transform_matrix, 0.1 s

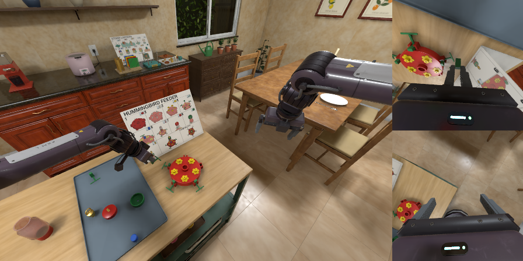R 549 -340 283, 27 -11 -96, -39 -92 0, 110. L 600 181 102, 32 -29 -90, 67 75 0, 13. Base. Camera 140 -5 679, 75 -5 -66, -7 -100 0
right matrix: 0.882 -0.385 0.272 0.549 -0.369 -0.923 -0.109 -0.340 0.293 -0.004 -0.956 0.283; gripper: 0.110
left matrix: -0.675 0.665 0.318 0.600 0.600 0.746 -0.288 0.181 -0.429 -0.004 -0.903 0.102; gripper: 0.013
base: 0.000 0.000 0.000

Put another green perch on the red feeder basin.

right matrix: 0.882 -0.385 0.272 0.549 -0.369 -0.923 -0.108 -0.341 0.292 -0.005 -0.956 0.283
left matrix: -0.805 0.457 0.379 0.624 0.412 0.889 -0.199 0.122 -0.427 -0.004 -0.904 0.102; gripper: 0.009
